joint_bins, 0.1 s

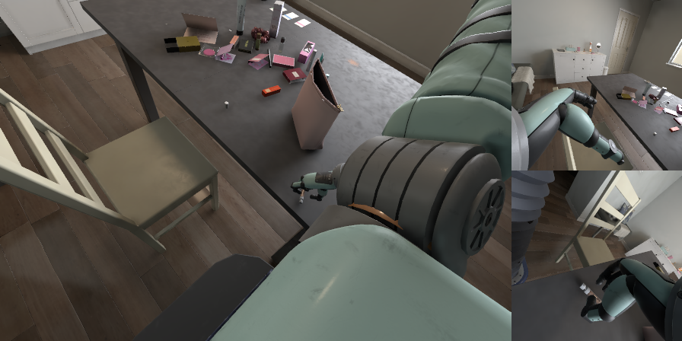R joints 147 99 131 137 89 47 -52, 175 -372 20, 0 0 -100, 89 46 0, 13, tips 14 21 90, 15 57 92, 5 37 62. L joints 76 50 -28 96 105 -78 89, 578 58 375, -14 -78 -60, -99 13 6, 81, tips 13 10 103, 18 -89 104, 3 -89 105. Torso joints 197. Camera 139 -54 541, 30 -44 -85, -69 -72 13

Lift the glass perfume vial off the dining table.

131 134 129 126 133 122 125 41 127 127 128 128 127 127 128 128 128 127 128 128 128 128 128 128 255 128 128 128 128 128 128 128 128 128 129
